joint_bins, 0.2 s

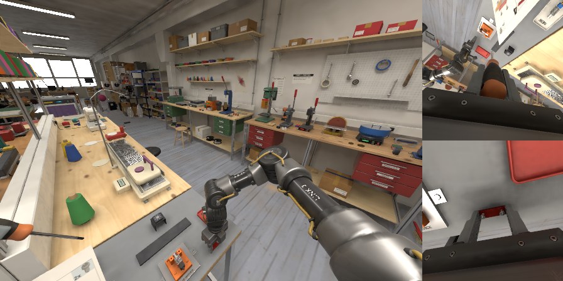R joints 90 23 -119 102 -61 -6 -35, 483 -187 13, 0 0 -100, 39 -92 0, 47. L joints 131 63 -91 123 -69 37 123, 429 262 432, 20 -55 -81, 75 62 -23, 31. Torso joints 845. Base. Camera 137 -33 676, 85 -33 -40, -36 -93 0

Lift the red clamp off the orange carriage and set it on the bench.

128 128 127 127 129 128 127 86 127 128 128 128 128 127 127 0 129 128 128 128
